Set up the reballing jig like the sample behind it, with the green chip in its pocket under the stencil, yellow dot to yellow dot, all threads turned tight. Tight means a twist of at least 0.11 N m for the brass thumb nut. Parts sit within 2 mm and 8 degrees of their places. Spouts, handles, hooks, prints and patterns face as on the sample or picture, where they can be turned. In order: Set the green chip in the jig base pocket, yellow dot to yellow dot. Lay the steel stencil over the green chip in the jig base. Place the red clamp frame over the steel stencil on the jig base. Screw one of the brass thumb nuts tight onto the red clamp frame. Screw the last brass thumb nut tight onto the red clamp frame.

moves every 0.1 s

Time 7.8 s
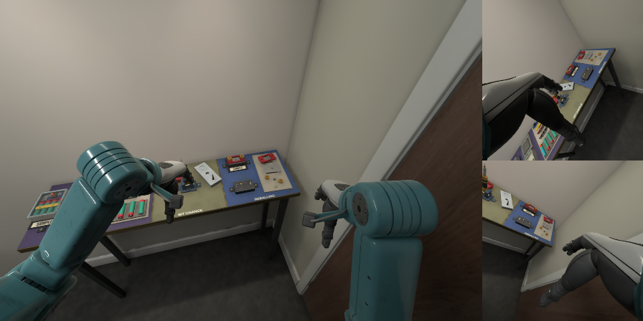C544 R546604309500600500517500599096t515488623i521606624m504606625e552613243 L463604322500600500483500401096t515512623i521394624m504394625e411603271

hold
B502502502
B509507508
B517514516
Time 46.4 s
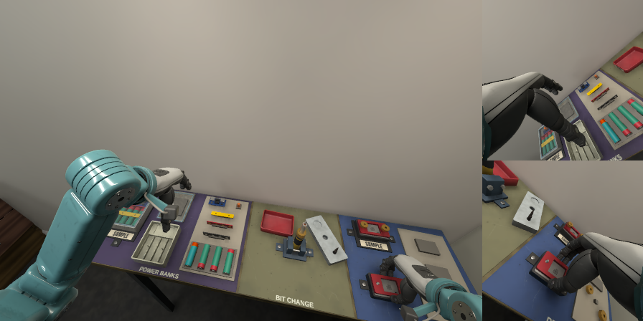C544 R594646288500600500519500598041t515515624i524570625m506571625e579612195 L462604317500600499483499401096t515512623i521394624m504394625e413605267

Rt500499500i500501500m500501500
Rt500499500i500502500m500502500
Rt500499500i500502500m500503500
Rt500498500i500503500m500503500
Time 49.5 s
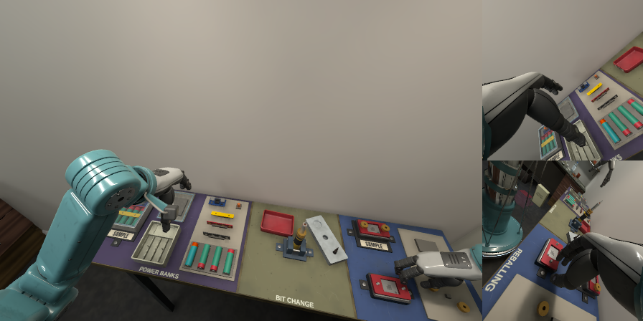C544 R609641288500600500405499530030t515524624i524569625m506569625e617591215 L462604317500600499483499401096t515512623i521394624m504394625e413605267

R548499501500482500500
R541500501500482499500
R531501500500483499500
R518501500499487499500
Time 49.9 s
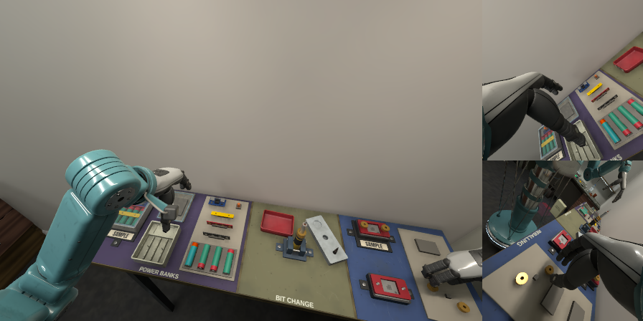C544 R624641288499600500400499506030t515524624i524569625m506569625e620586227 L462604317500600499483499401096t515512623i521394624m504394625e413605267

R508500500499492499500
R503500500
hold
hold
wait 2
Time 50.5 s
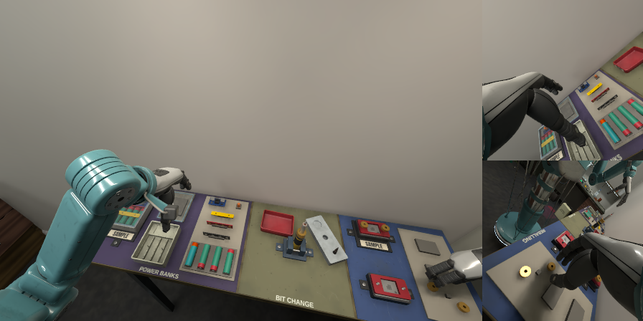C544 R626641288500600500400500501030t515524624i524569625m506569625e620585230 L462604317500600499483499401096t515512623i521394624m504394625e413605267

R499501500
R498503499
R496507498
R495510497
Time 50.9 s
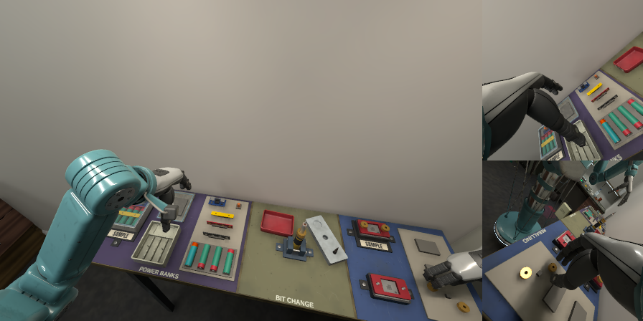C544 R624643288500600500400500501030t515524624i524569625m506569625e620585230 L462604317500600499483499401096t515512623i521394624m504394625e413605267

R495512497
R497512498
R498510499
R499508500
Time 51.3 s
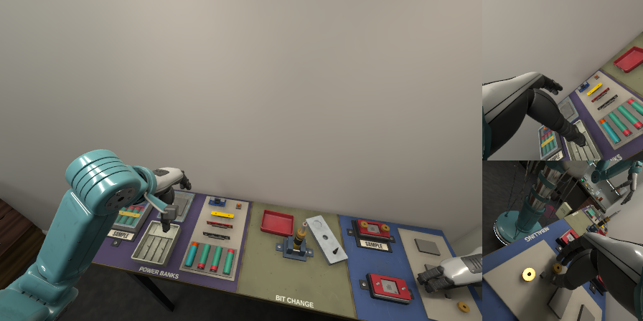C544 R623647287500600500400500501030t515524624i524569625m506569625e619587229 L462604317500600499483499401096t515512623i521394624m504394625e413605267

R500506500
R501503500501500500500
R500501500
hold
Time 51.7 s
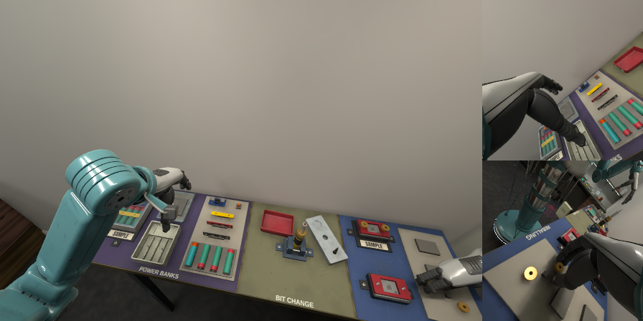C544 R623649287500600500400500501030t515524624i524569625m506569625e618588229 L462604317500600499483499401096t515512623i521394624m504394625e413605267

hold
Rt500503500i500498500m500497500
Rt500505500i500496500m500495500
Rt500505500m500495500
Rt500505500i500496500m500495500
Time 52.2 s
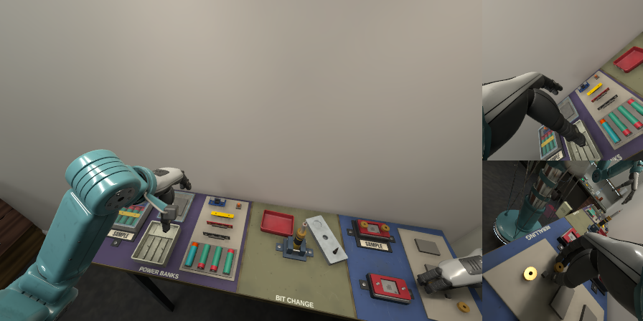C544 R623649287500600500400500501021t515528624i524565625m506564625e619588229 L462604317500600499483499401096t515512623i521394624m504394625e413605267

Rt500504500i500496500m500495500
Rt500504500i500496500m500495500
Rt500504500i500496500m500495500
Rt499500500i500496501m500500499
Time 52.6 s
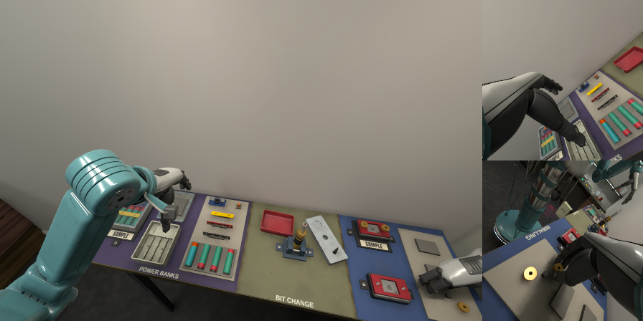C544 R623649287500600500400500501015t516531625i524561625m506560626e619588229 L462604317500600499483499401096t515512623i521394624m504394625e413605267

Rt500502499i499500500m500498499
Rt500507498i499499499m500496498
Rt501512497i499497498m500494498
Rt501515496i499494498m500493497
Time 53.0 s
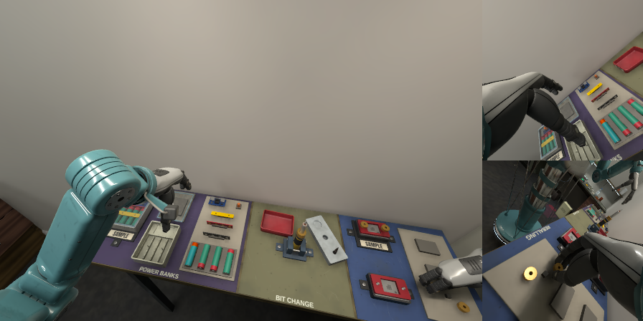C544 R623649287500600500400500501013t516532624i524561625m506559625e618588229 L462604317500600499483499401096t515512623i521394624m504394625e413605267

hold
Rt501513496
hold
hold
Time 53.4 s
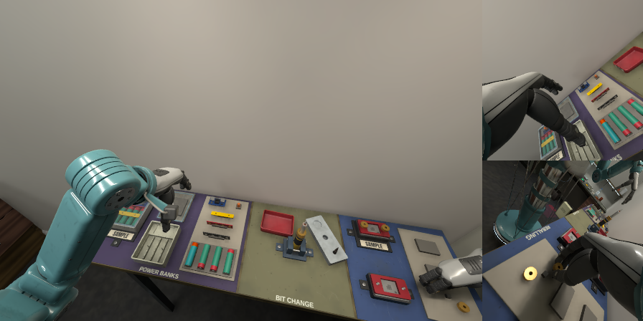C544 R623649287500600500400500501012t516533624i524561625m507559625e619588229 L462604317500600499483499401096t515512623i521394624m504394625e413605267

R500498500
R500496500
R500490500
R497486500
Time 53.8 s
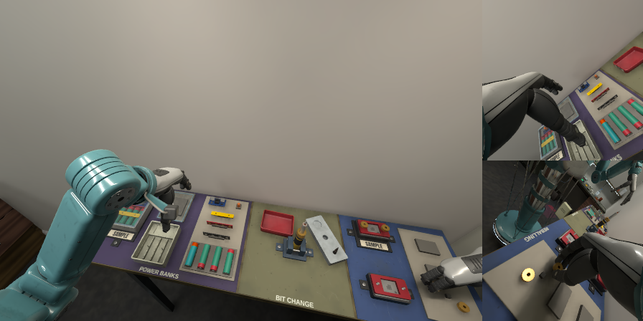C544 R623646287500600500400500501012t516533624i524561625m507559625e619587228 L462604317500600499483499401096t515512623i521394624m504394625e413605267

R488484500
R475485500
R461489501
R450495502
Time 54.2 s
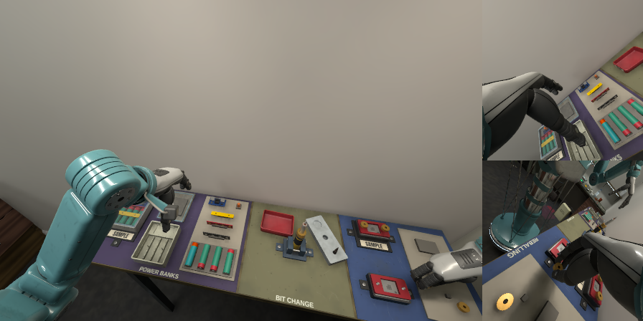C544 R611641288501600500400501501012t516533624i524561625m507559625e619588224 L462604317500600499483499401096t515512623i521394624m504394625e413605267

R445499502
R447500502
R457501501
R469502501t500512497i499493498m499494498
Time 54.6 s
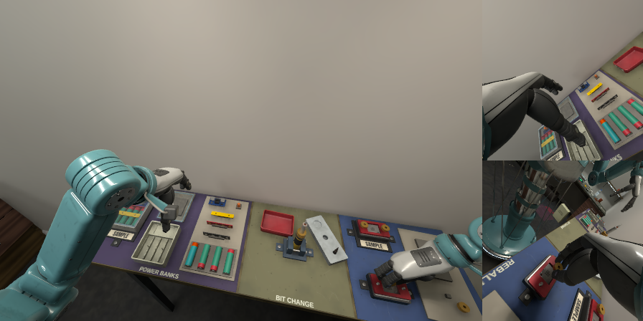C544 R590641288501600500400501501012t516533624i524561625m507559625e615593222 L462604317500600499483499401096t515512623i521394624m504394625e413605267

R482503500
R491502500
R497501500
hold
